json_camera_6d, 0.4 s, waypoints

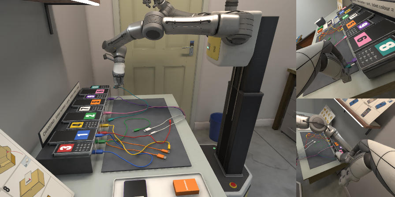R 23 -562 1159, 13 95 30, -71 29 -64, 12, tips 16 31 122, 18 71 124, 7 47 80, -11 44 71. L -189 -64 1128, -7 91 41, -17 -42 89, 0, tips 18 -42 122, 19 -60 123, 7 -49 68, -11 -47 60. Base. Camera 487, 0 -91 -41
{"right": {"position": [0.023, -0.562, 1.159], "rotation": [0.691, 0.129, -0.711, -0.712, 0.294, -0.638], "gripper": 0.012, "thumb": [0.016, 0.031, 0.122], "index": [0.018, 0.071, 0.124], "middle": [0.007, 0.047, 0.080], "ring": [-0.011, 0.044, 0.071]}, "left": {"position": [-0.189, -0.064, 1.128], "rotation": [-0.984, 0.004, -0.180, -0.165, -0.416, 0.894], "gripper": 0.000, "thumb": [0.018, -0.042, 0.122], "index": [0.019, -0.060, 0.123], "middle": [0.007, -0.049, 0.068], "ring": [-0.011, -0.047, 0.060]}, "base": [0.000, 0.000, 0.000]}

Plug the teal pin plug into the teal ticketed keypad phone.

{"right": {"position": [0.023, -0.562, 1.159], "rotation": [0.691, 0.127, -0.712, -0.712, 0.294, -0.638], "gripper": 0.012, "thumb": [0.017, 0.030, 0.122], "index": [0.018, 0.071, 0.124], "middle": [0.007, 0.047, 0.080], "ring": [-0.011, 0.044, 0.071]}, "left": {"position": [-0.196, -0.064, 1.127], "rotation": [-0.984, 0.001, -0.177, -0.162, -0.413, 0.896], "gripper": 0.000, "thumb": [0.021, -0.065, 0.110], "index": [0.024, -0.038, 0.110], "middle": [0.007, -0.048, 0.068], "ring": [-0.011, -0.046, 0.060]}, "base": [0.000, 0.000, 0.000]}
